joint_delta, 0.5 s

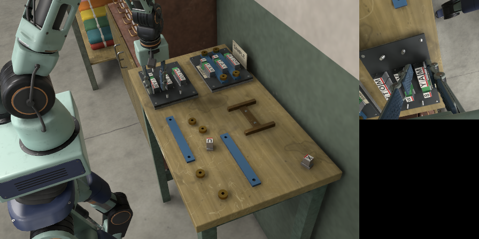R joints -5 32 30 124 -22 26 -39, 366 237 909, -1 12 -99, -100 1 1, 34. Torso joints 408. Base. Camera 182 -706 1622, 19 71 -68, 94 -34 -9

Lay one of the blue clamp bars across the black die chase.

R560459538516530530455500 B500500500
